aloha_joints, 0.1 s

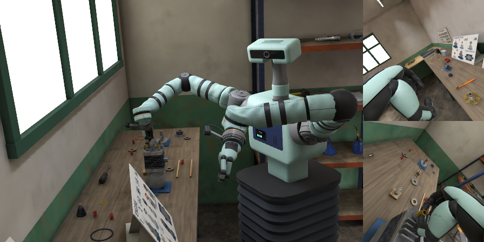R joints 95 89 -107 96 -137 126 -74, 385 -517 222, 0 0 -100, -63 -78 0, 0, tips 14 29 90, 16 48 92, 6 36 59. L joints 123 82 -112 104 -149 95 -95, 550 403 413, 41 11 -91, -44 -85 -30, 13, tips 14 -21 91, 14 -57 91, 6 -36 62. Torso joints 330. Base. Camera 1075 1280 886, -42 -86 -28, -89 45 -7
[2.147, 1.439, -1.960, 1.823, -2.609, 1.661, -1.658, 0.16, 0.014, -0.021, 0.091, 0.014, -0.057, 0.091, 0.006, -0.036, 0.062, 1.649, 1.547, -1.859, 1.669, -2.394, 2.197, -1.288, 0.00, 0.014, 0.029, 0.090, 0.016, 0.048, 0.092, 0.006, 0.036, 0.059, 0.330, 0.000, 0.000, 0.000]

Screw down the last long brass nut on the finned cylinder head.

[2.147, 1.438, -1.960, 1.822, -2.609, 1.661, -1.658, 0.16, 0.014, -0.022, 0.091, 0.014, -0.058, 0.092, 0.006, -0.036, 0.062, 1.602, 1.456, -1.833, 1.420, -2.260, 2.368, -1.113, 0.00, 0.016, 0.039, 0.085, 0.017, 0.038, 0.086, 0.006, 0.036, 0.057, 0.330, 0.000, 0.000, 0.000]
